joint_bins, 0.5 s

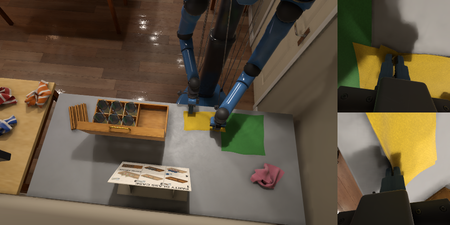R joints -16 -27 102 -11 -48 -68, 350 -169 839, 49 0 -87, 87 0 49, 2. L joints -30 13 69 0 -81 30, 448 0 839, 1 0 -100, -1 -100 0, 9. Torso joints 825. Base. Camera 965 -260 2255, -39 -4 -92, -9 100 0

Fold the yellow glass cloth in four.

128 128 128 128 128 128 2 133 125 132 128 127 124 94 128 128 128 128
